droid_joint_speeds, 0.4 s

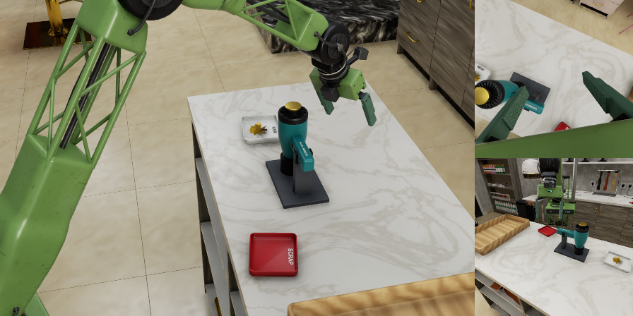R joints -4 30 96 0 29 166, 942 54 259, 42 3 -91, 28 -95 10, 104. Torso joints 641. Base. Camera 23 -916 1057, 44 70 -57, 84 -55 -3

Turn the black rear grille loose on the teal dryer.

[0.00, 0.00, 0.00, 0.01, 0.00, -0.01, 0.00, 0.000, -0.007, -0.020, 0.408]
